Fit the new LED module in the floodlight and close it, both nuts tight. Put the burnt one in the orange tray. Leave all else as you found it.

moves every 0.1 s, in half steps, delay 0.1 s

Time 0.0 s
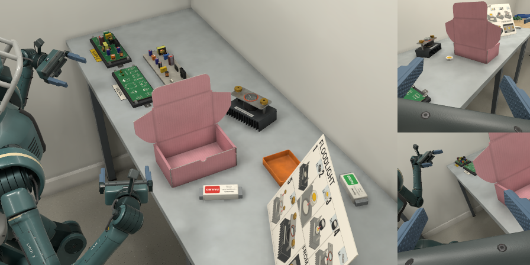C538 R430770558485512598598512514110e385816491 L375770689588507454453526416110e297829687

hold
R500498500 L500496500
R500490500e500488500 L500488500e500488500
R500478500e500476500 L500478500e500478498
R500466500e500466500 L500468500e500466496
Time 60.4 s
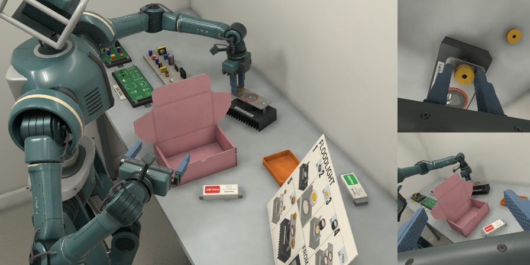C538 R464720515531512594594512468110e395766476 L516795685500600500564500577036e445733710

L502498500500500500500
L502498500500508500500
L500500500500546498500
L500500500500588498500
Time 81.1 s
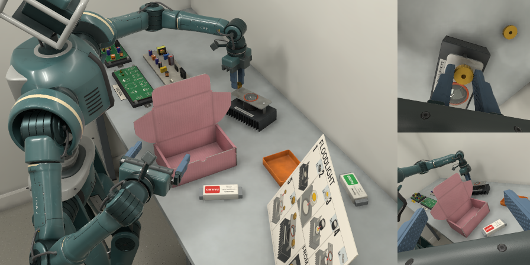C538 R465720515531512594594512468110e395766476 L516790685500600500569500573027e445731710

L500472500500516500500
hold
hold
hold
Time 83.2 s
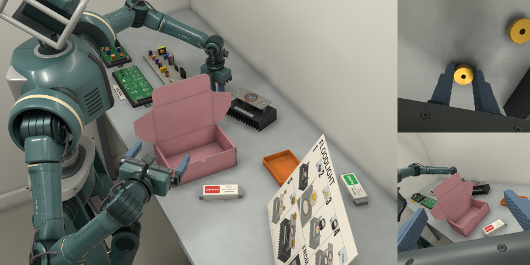C538 R464720515531512594594512468110e395766476 L497817705500600500576500435027e429731719

hold
hold
L500502500500500502515
hold
L500502500500500500500
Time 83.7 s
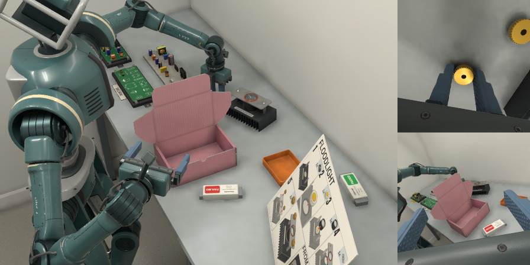C538 R464720515531512594594512468110e395766476 L497817705500600500576500435029e429731719

hold
L500486498
L500464498
L506438495498508498500
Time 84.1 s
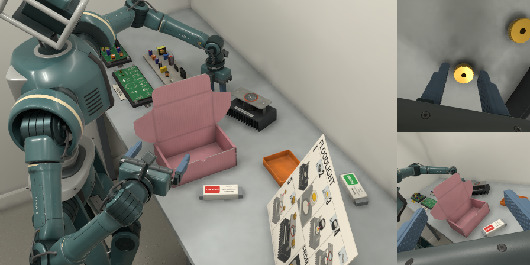C538 R465720515531512594594512468110e395766476 L497815705500600500576500435042e429731719

L515414484495522494500
L529406469493544491500
L546414453490568483500
L556432440490586477534
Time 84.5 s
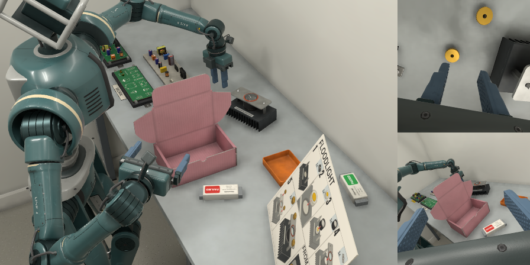C538 R464720515531512594594512468110e395766476 L502797700505600496558494419042e427726720

L560452436491592473500
L562466436495592470500
L562476436497590466500
L562482436500590462500
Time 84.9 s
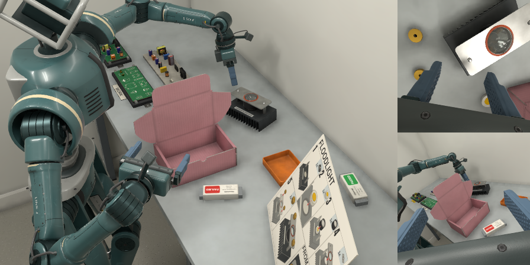C538 R464720515531512594594512468110e395766476 L515788687517597483493484402067e432727718

L560490438502588460500
L553502445504576463500
L542520458505558469500e521512484
L526524475504536478500e511508491
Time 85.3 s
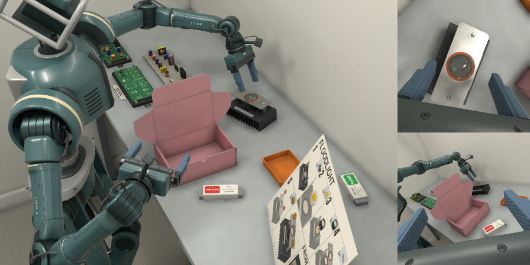C538 R464720515531512594594512468110e395766476 L527787674527592471436494423076e439731714

L511512489501516490500
L502504498
L500500500500500500500
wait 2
L500514500
